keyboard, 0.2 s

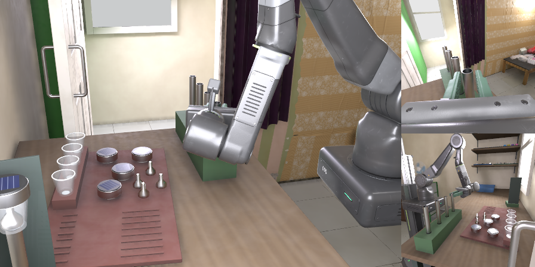R 44 345 974, 15 8 99, 99 0 -15, 27. Camera 527, 1 39 92, 100 -1 0

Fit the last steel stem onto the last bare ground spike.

> z5
